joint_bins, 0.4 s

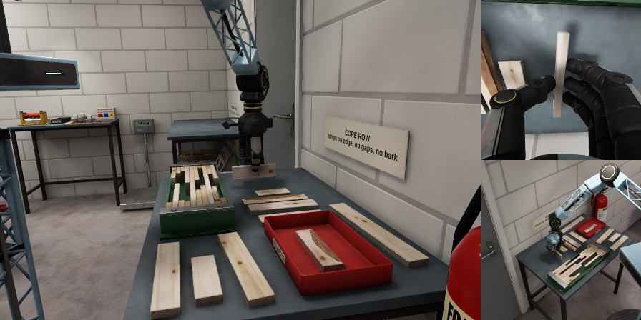R joints -11 71 44 89 -62 45 -33, 610 480 85, -2 5 -100, -40 91 5, 10, tips 0 -20 175, 30 15 178, 0 14 178, -30 13 178. Torso joints 709. Camera 855 -523 336, -27 94 -22, 96 27 -3

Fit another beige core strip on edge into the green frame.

133 103 124 154 140 118 190 0 128 128 128 128 128 128 128 128 128 128 128 128 128
